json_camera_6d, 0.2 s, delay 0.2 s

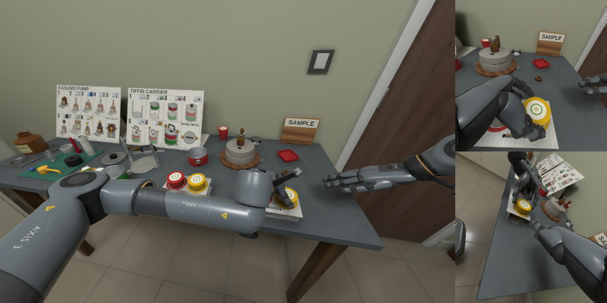R 402 145 452, 5 85 52, -78 -29 55, 27, tips 58 103 74, 33 141 99, 6 153 101, -22 142 100. L 183 137 494, 65 63 42, 11 47 -88, 44, tips 16 -4 124, 27 -84 125, 6 -44 64, -13 -42 57. Base. Camera 464, 0 -83 -56
{"right": {"position": [0.402, 0.145, 0.452], "rotation": [-0.620, 0.434, -0.654, -0.783, -0.289, 0.552], "gripper": 0.027, "thumb": [0.058, 0.103, 0.074], "index": [0.033, 0.141, 0.099], "middle": [0.006, 0.153, 0.101], "ring": [-0.022, 0.142, 0.100]}, "left": {"position": [0.183, 0.137, 0.494], "rotation": [0.753, -0.614, -0.237, 0.106, 0.469, -0.877], "gripper": 0.044, "thumb": [0.016, -0.004, 0.124], "index": [0.027, -0.084, 0.125], "middle": [0.006, -0.044, 0.064], "ring": [-0.013, -0.042, 0.057]}, "base": [0.000, 0.000, 0.000]}

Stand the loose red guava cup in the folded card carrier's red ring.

{"right": {"position": [0.402, 0.145, 0.452], "rotation": [-0.620, 0.434, -0.653, -0.783, -0.288, 0.552], "gripper": 0.027, "thumb": [0.058, 0.103, 0.074], "index": [0.033, 0.144, 0.095], "middle": [0.006, 0.153, 0.101], "ring": [-0.021, 0.144, 0.097]}, "left": {"position": [0.174, 0.097, 0.472], "rotation": [0.750, -0.622, -0.225, 0.125, 0.468, -0.875], "gripper": 0.052, "thumb": [0.016, 0.000, 0.124], "index": [0.028, -0.092, 0.125], "middle": [0.006, -0.044, 0.073], "ring": [-0.013, -0.040, 0.066]}, "base": [0.000, 0.000, 0.000]}
